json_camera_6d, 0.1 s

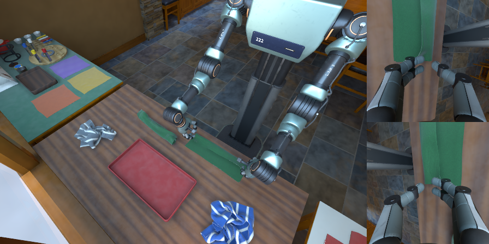R 57 60 1041, 46 38 80, -55 83 -8, 14, tips 0 -16 145, 12 15 146, -12 15 147. L 322 223 912, 8 15 99, 55 -83 8, 14, tips 0 16 145, 12 -15 146, -12 -15 147. Base. Camera 1724, 0 -62 -78
{"right": {"position": [0.057, 0.060, 1.041], "rotation": [0.695, 0.403, -0.596, -0.551, 0.831, -0.081], "gripper": 0.014, "thumb": [0.000, -0.016, 0.145], "index": [0.012, 0.015, 0.146], "middle": [-0.012, 0.015, 0.147]}, "left": {"position": [0.322, 0.223, 0.912], "rotation": [-0.832, -0.534, 0.152, 0.549, -0.832, 0.081], "gripper": 0.014, "thumb": [0.000, 0.016, 0.145], "index": [0.012, -0.015, 0.146], "middle": [-0.012, -0.015, 0.147]}, "base": [0.000, 0.000, 0.000]}

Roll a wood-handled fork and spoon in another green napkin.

{"right": {"position": [0.058, 0.056, 1.036], "rotation": [0.695, 0.403, -0.596, -0.551, 0.831, -0.080], "gripper": 0.015, "thumb": [0.000, -0.015, 0.146], "index": [0.012, 0.015, 0.146], "middle": [-0.012, 0.015, 0.147]}, "left": {"position": [0.322, 0.219, 0.908], "rotation": [-0.832, -0.534, 0.152, 0.549, -0.832, 0.080], "gripper": 0.015, "thumb": [0.000, 0.016, 0.145], "index": [0.012, -0.015, 0.146], "middle": [-0.012, -0.016, 0.146]}, "base": [0.000, 0.000, 0.000]}
